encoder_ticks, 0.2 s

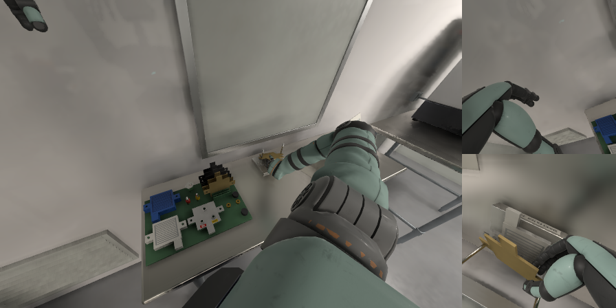R joints 13 89 -66 97 9 -52 -33, 330 -656 110, 68 -74 -3, 1 4 -100, 19, tips 13 25 104, 18 57 106, 3 58 106. L joints 140 25 -79 53 142 -119 100, 424 -77 688, 0 0 -100, -100 0 0, 81, tips 13 10 103, 18 -89 104, 3 -90 105. Torso joints 441. Base. Head -46 41. Camera 53 -66 692, 52 -54 -66, -72 -70 0
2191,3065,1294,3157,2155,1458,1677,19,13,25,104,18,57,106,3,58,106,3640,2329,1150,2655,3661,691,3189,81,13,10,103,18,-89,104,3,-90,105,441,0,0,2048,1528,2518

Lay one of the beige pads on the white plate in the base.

2204,3062,1283,3144,2176,1479,1640,8,13,26,104,17,46,103,4,45,101,3639,2332,1150,2660,3661,692,3191,81,13,10,103,18,-89,104,3,-90,105,442,0,0,2048,1528,2518
